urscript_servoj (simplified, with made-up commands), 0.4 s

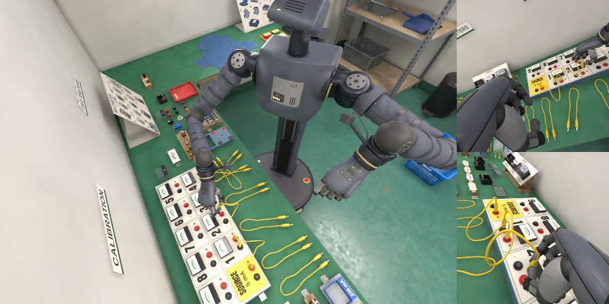R joints 45 31 -49 97 45 -61 41, 592 -65 117, -3 35 -94, 97 23 5, 2, tips 18 34 106, 18 57 108, 7 45 62, -10 43 56, -22 42 51. L joints 71 66 -39 117 91 -86 30, 469 246 373, -8 -19 -98, -93 38 0, 13, tips 17 -27 106, 17 -67 108, 7 -43 74, -10 -40 66, -21 -39 60. Torso joints 718. Base. Camera 837 203 975, -47 -36 -81, -50 86 -9
right: servoj([0.7786, 0.5433, -0.8605, 1.7005, 0.7806, -1.0693, 0.7230])
right: rq_move(251)
right: set_thumb([0.018, 0.034, 0.106])
right: set_index([0.018, 0.057, 0.108])
right: set_middle([0.007, 0.045, 0.062])
right: set_ring([-0.010, 0.043, 0.056])
right: set_little([-0.022, 0.042, 0.051])
left: servoj([1.2449, 1.1436, -0.6764, 2.0351, 1.5907, -1.5019, 0.5238])
left: rq_move(219)
left: set_thumb([0.017, -0.027, 0.106])
left: set_index([0.017, -0.067, 0.108])
left: set_middle([0.007, -0.043, 0.074])
left: set_ring([-0.010, -0.040, 0.066])
left: set_little([-0.021, -0.039, 0.060])
set_torso([0.718])
set_base([0.000, 0.000, 0.0000])

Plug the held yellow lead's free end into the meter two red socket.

right: servoj([0.7748, 0.5378, -0.8739, 1.6882, 0.7601, -1.0622, 0.7112])
right: rq_move(255)
right: set_thumb([0.017, 0.040, 0.102])
right: set_index([0.020, 0.047, 0.101])
right: set_middle([0.007, 0.045, 0.063])
right: set_ring([-0.011, 0.043, 0.056])
right: set_little([-0.021, 0.041, 0.051])
left: rq_move(218)
left: set_thumb([0.017, -0.026, 0.106])
left: set_little([-0.022, -0.039, 0.060])
set_base([0.000, 0.000, -0.0006])
